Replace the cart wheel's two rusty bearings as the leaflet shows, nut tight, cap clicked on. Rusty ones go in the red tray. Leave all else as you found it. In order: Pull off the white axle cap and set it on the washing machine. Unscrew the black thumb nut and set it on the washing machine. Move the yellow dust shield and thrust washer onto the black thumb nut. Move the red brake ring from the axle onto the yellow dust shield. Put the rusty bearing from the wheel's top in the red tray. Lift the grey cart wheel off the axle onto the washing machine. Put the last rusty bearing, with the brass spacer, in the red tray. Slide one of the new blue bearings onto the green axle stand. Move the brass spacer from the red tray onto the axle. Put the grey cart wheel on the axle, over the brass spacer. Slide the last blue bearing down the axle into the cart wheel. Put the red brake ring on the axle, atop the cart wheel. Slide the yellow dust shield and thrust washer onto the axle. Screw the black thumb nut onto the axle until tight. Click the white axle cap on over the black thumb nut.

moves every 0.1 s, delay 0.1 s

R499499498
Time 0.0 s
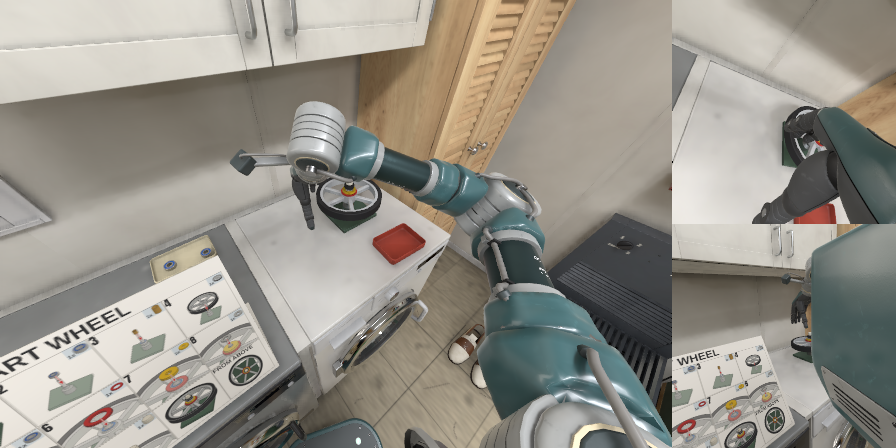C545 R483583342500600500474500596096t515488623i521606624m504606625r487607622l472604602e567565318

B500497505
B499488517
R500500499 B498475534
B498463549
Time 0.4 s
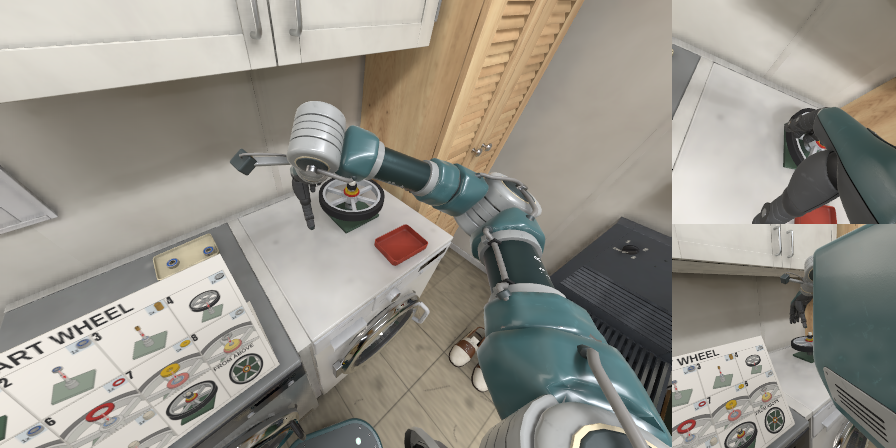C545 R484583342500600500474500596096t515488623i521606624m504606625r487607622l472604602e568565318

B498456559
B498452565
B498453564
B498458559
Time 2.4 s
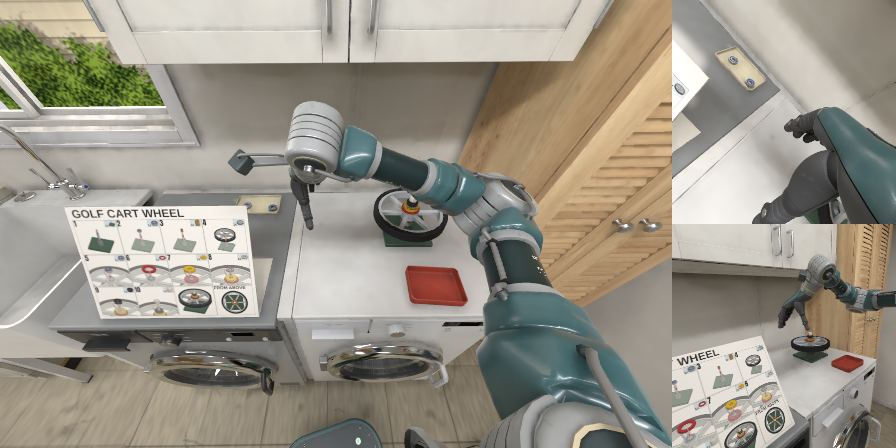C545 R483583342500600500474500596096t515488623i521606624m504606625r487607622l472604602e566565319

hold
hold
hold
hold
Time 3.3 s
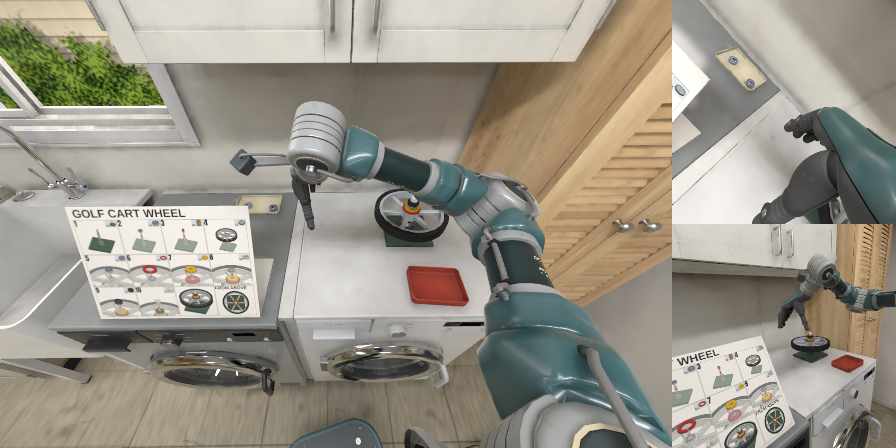C545 R483583342500600500474500596096t515488623i521606624m504606625r487606622l472604602e567565318

Ri502500500r502442458l507438483
Rr502463447l506449456
Rl503477457
Rl500498477
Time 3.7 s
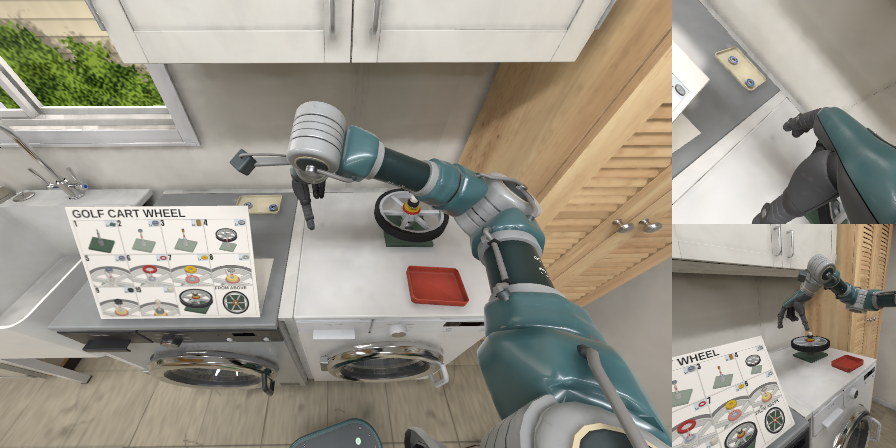C545 R483583342500600500474500596096t515488623i523605624m506606625r489541582l478541586e567565318

Rr500501497l500501494
R502500500500501500500t500503501i500494501m500497500r500500498l500501496
R512501506500505500500t500509501i500488501m500491500
R525503514500510500500t500512501i501486501m500488500
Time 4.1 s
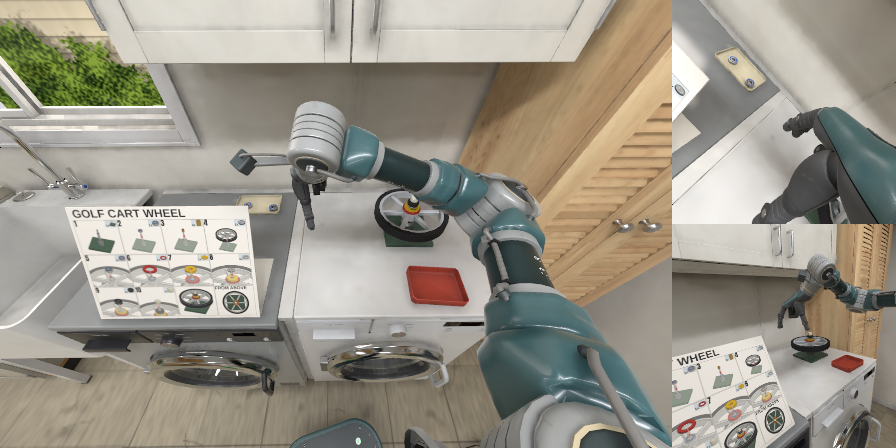C545 R484583342500600500474500597096t515488623i523604625m506606625r490540567l478539562e567565318

R539504522501516500500t500512500i501488500m500488500
R548506527501520500500t500511500i500489500m500488500
R553506530501522499500t500513500i500489500m500488500
R555506531501523499500t500514500i500489500m500488500
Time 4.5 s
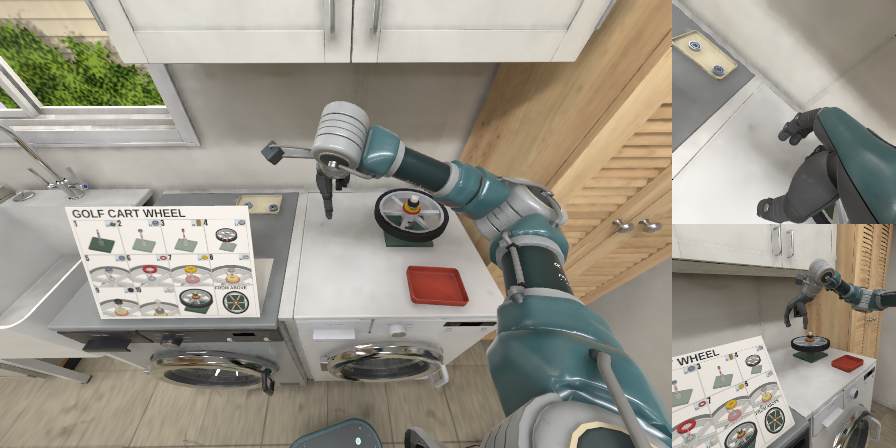C545 R498585351499600500494500600070t515503624i524586626m506590625r490540566l478539560e577565314

R555506532501523499500t500512500i500488500m501488500
R555507532501523500500t500510500i500495500m501488500
R555507532501523500500t500502500i500495500m500495500
R555507532501523499500t500502500m500496500
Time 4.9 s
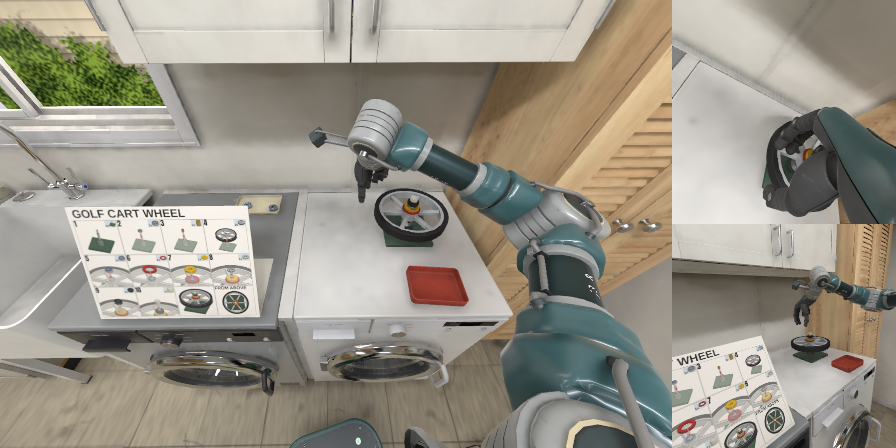C545 R521588364500600501526499597040t515519624i524573626m507575625r490540566l478539560e587565308

R554506531501523499500t500499500i500499500m500499500
R554506531501523499500t500509499i499495499m500495499r500501499l501500498
R554506531501523499500t500502500i500499500m500499500r500501500l501500499
R551507530501522499500t500506499i500497499m500497499
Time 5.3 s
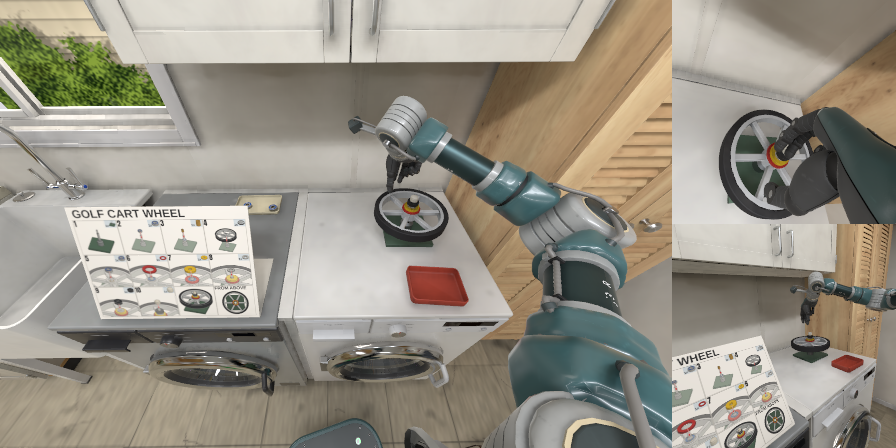C545 R543591377501600501555499583034t515521624i524570625m507571625r490540565l478539560e591565305

R541512524501518499500t500499500i500502500m500502500r500500501
R528519516501513499500i500502500
R515524507
R505523502501502500500
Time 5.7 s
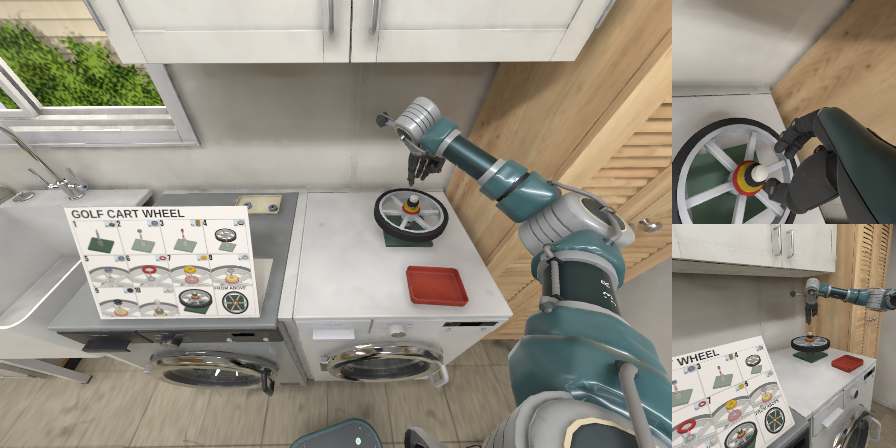C545 R561596388502600501575498566031t515524624i523570625m506570625r490540566l479539559e590566305

R500514499
hold
hold
hold
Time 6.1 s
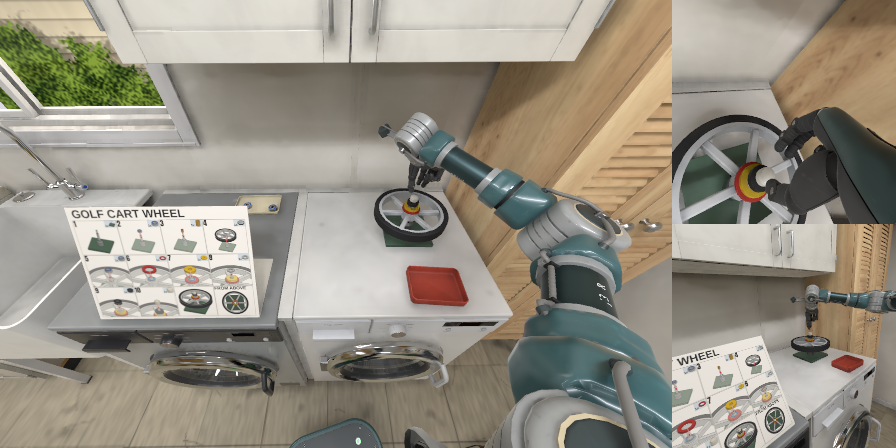C545 R563603389502600501576498565032t515523624i524571625m506571625r490540566l479539559e591568304

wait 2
R499498498
hold
R499498498
hold
R499499498
hold
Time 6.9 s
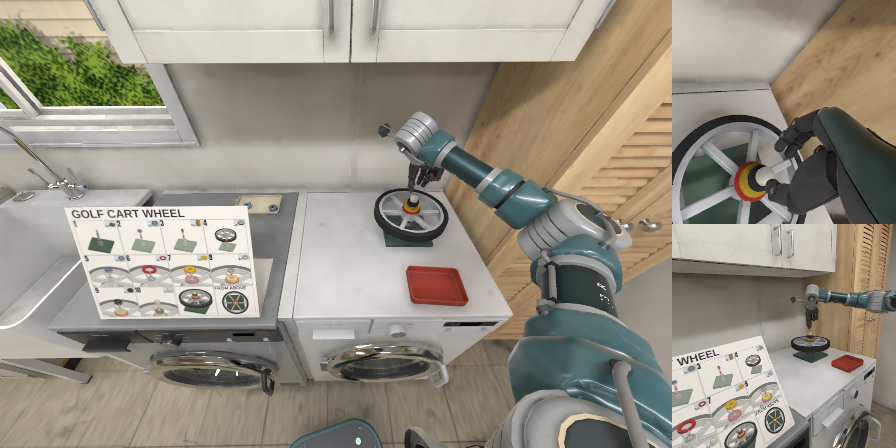C545 R563602388502600502576498565032t515523624i524571625m506571625r490540566l479539559e591568304

R499506497t500501500
R500516494500500499500t500508498i500496499m500496499r500500499l500500499
R500523494t500501500i500498500m500498500r500500501l500500501
R500524496t500506500i500497500m500497500r500500499l501500500
R499518498t501513497i499494499m500494498r500500497l500501498
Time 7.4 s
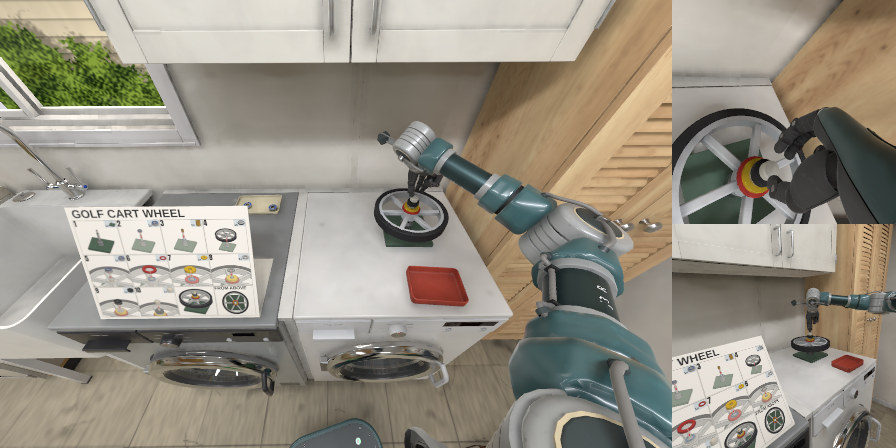C545 R563608387503600501576497565026t515528623i524568625m506569624r490540565l479539559e592570303

R499509498t500502500i500499500m500499500r501500500l500500499
Rt500493501i500503501m500502501r500500501l500500501
Rt500491502m500504502r500500502
Rt500494501m500502501
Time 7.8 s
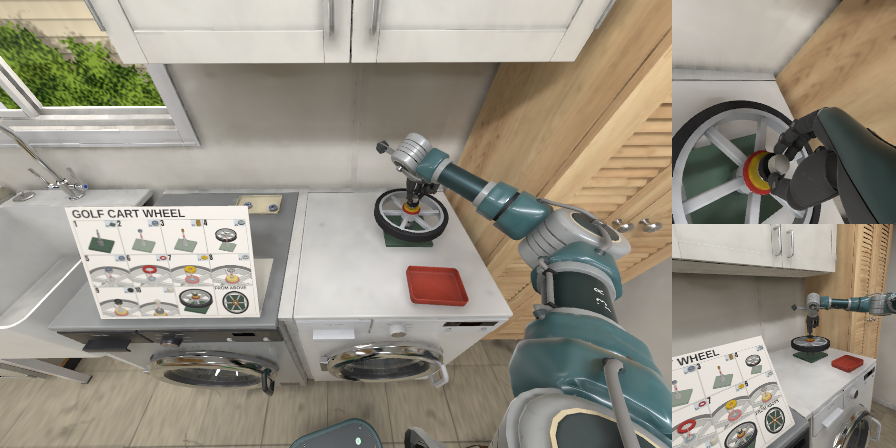C545 R563613387503600502576497565023t515529623i523567625m506567625r490540565l479539559e592571303

Rt500499500
Rt500505500i500496500m500496500
Rt500506500i500494500m500494500
Rt500505500i500494500
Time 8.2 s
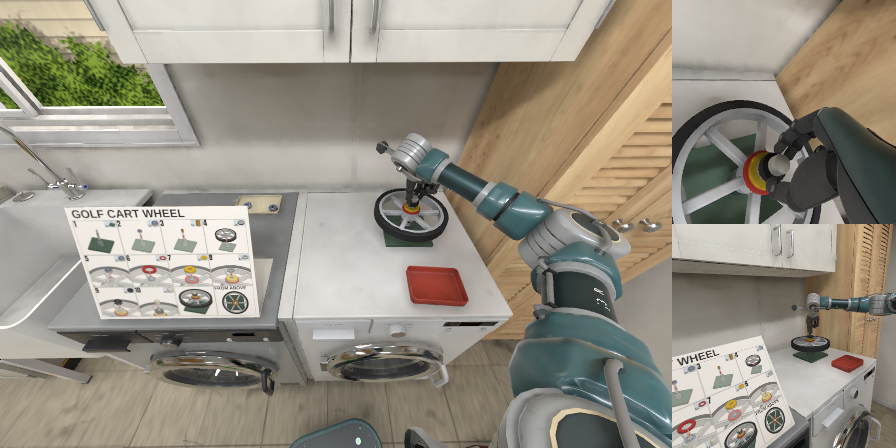C545 R563613387503600501576497565025t515527624i523567626m506567626r490540566l479539560e592571303

Rt500505500i500494500m500494500
Rt500504500i500499500m500499500
Rt500501499i500497499m500498499
Rt501514495i499491497m499492496r500500498l500500499
Rt503526489i498484494m499486493r500500497l500500497
R499498499t504533486i497481493m499483492l501500497
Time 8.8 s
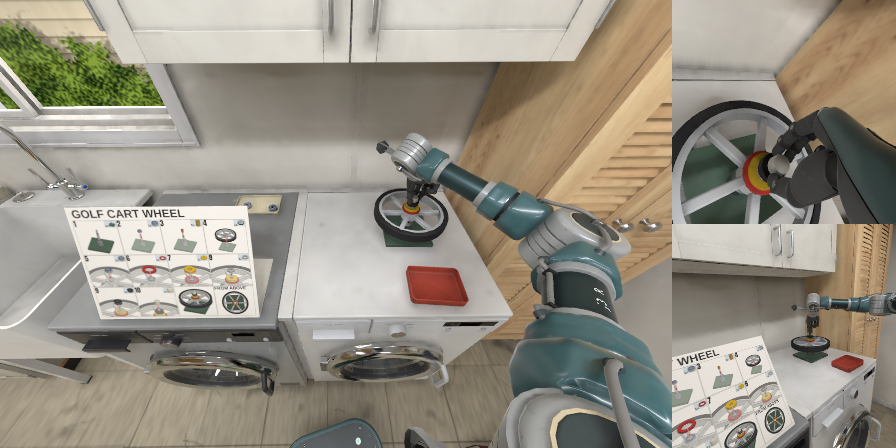C545 R563613387503600501576497565017t515531624i524563626m506563625r490540566l479539559e592571302

R499495499r500500497
R499491498t502531486r500500497l501501498
R499488498t502528488i497484494m499485494l501500498
R499487498t503531485i497483493m499484492r500500497l500500498
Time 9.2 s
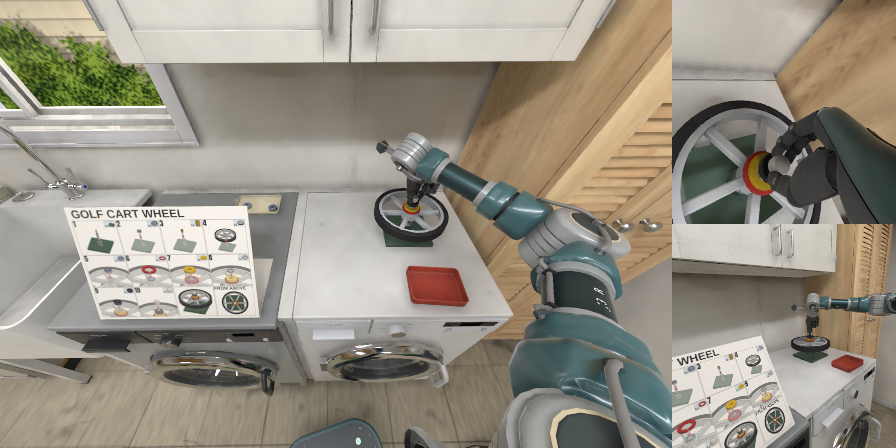C545 R563612387503600501576497565014t516533624i524561625m506562625r490540562l479540556e592571302

R499490499t502524490i497487495m500487494l500500498
R499492499t501521492m500488495r500501497l500500498
R499495499l500501498
Rt502522492i498488496l500501498
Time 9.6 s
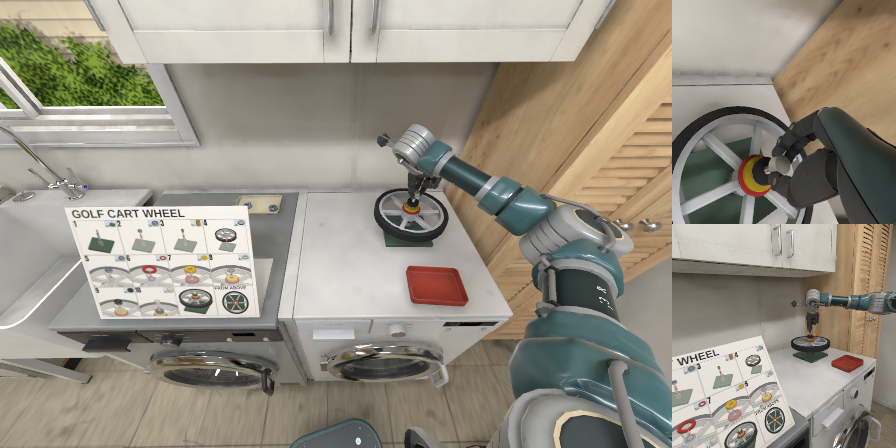C545 R563607387503600502576497565015t515532624i523561625m507562625r490540559l479540553e592570303

Rr499501498
hold
R499496498t502520493i499489496m500490495r500501499l500501499
R495487496t501515495i499491497m500492497r500502499
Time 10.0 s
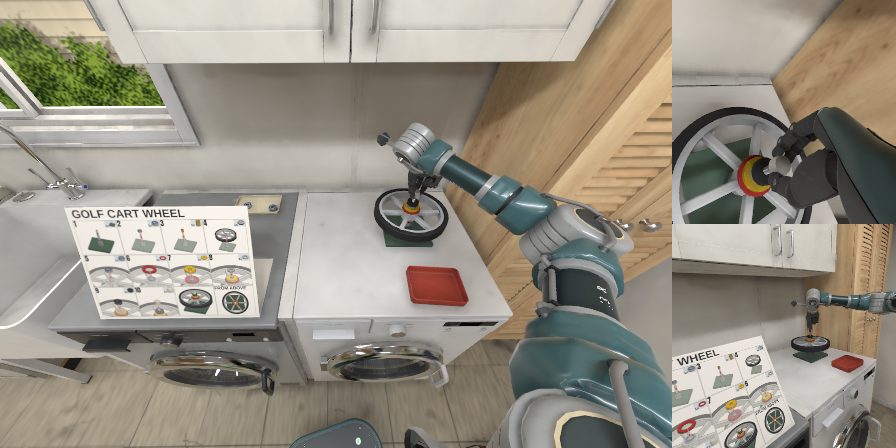C545 R563607387503600501576497565015t515532624i523561625m506562625r490542556l478541551e592569303

R487481491t501512497i499493498m500493498
R471493482t501510497i499495498m499494498
R458510474t501509498m499495498
R450522469t501509498i499496499e488507508
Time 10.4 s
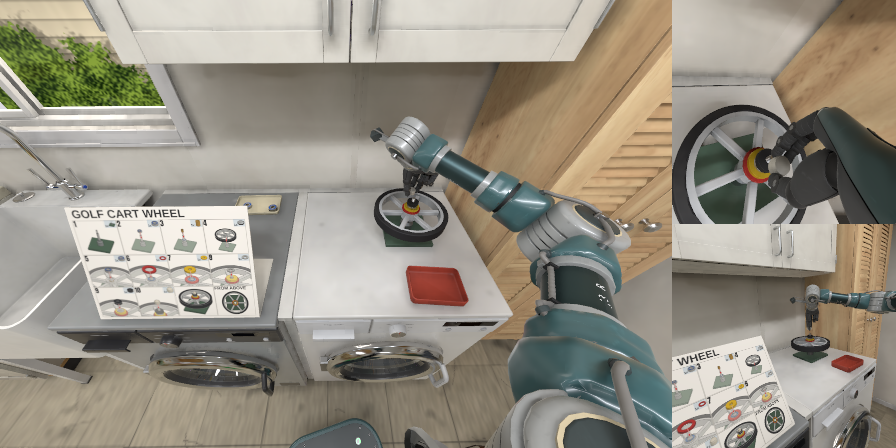C545 R555604382502600502576497565016t515531624i524561625m506562626r490543555l478542551e591568304

R448525468m500495498e486501510
R448526468m500496498e483495513
R448526468e478491516
R448525468e475490517
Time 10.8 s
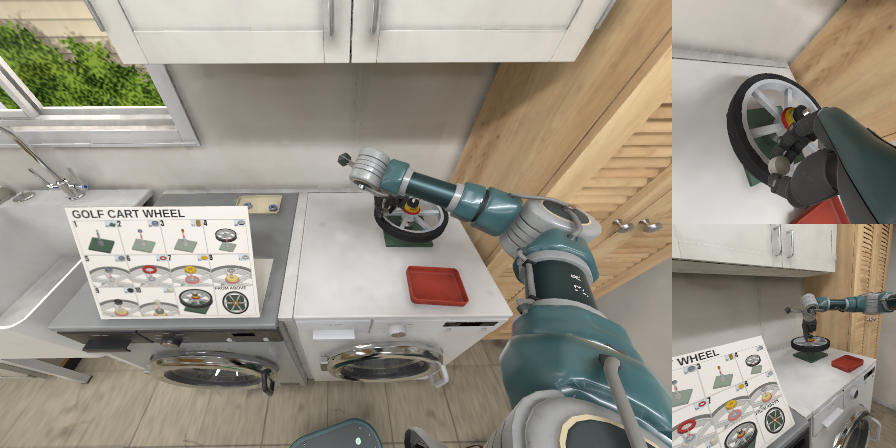C545 R534614370503600502576496565016t515531624i524561625m506562625r490543555l478542551e585569308

R448525468e468488519
R448526468e463483520
R450525469e459485519
R454525471t501509498e458492516
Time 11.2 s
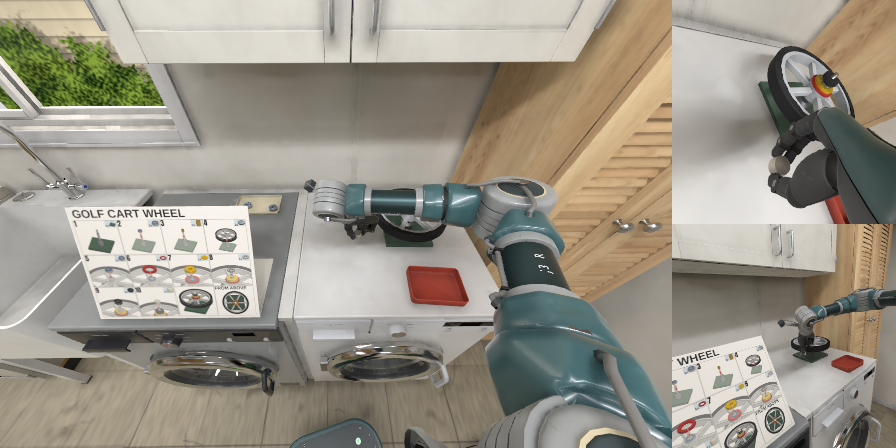C545 R513625358503600502576497565016t515531624i524561626m506563625r490543555l478542551e573564316

R460527474e460502512
R471527481e470512507
R481526488t501506498i499497499m500497499r500500501l500500501
R490526493r500499502
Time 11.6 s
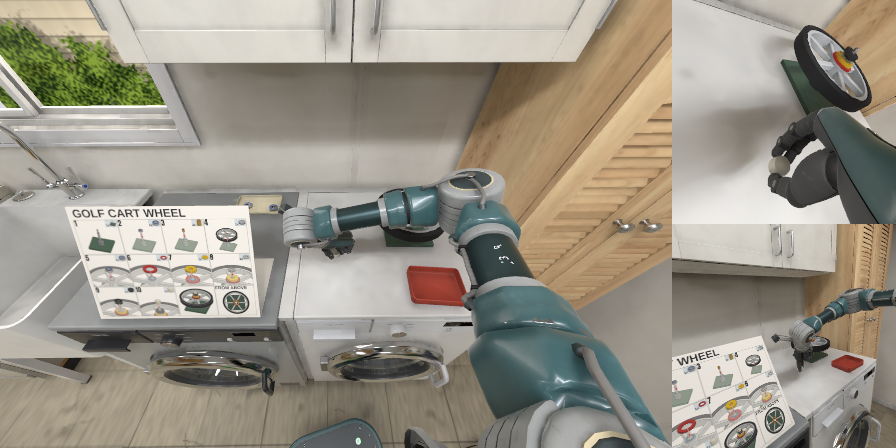C545 R499636349503600502576497565016t515531624i524561626m506563625r490543556l478542551e558564321

R493526495l501499502
R496525497
R498522498
R500512499
